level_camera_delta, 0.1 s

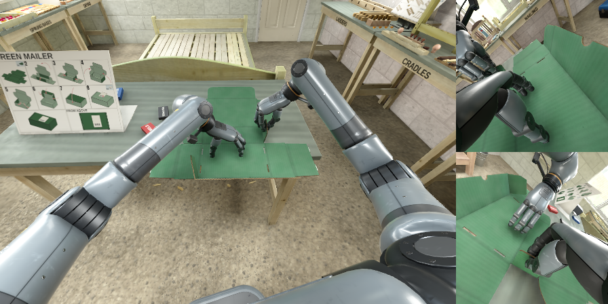R 139 452 532, 0 100 5, -100 0 -3, 0, tips 16 39 123, 24 52 125, 6 53 124, -13 53 121. L -5 506 452, 2 100 1, -99 2 -13, 85, tips 17 5 124, 28 -97 125, 6 -98 124, -17 -97 121. Base. Head -15 48. Camera 1303, 0 74 67, 100 0 0

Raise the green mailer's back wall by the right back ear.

R500501491517500501500t505529486i499483493m500494497r500494497 L498515501499500499485t497492502i500500500m500503501r500500500 B500500500
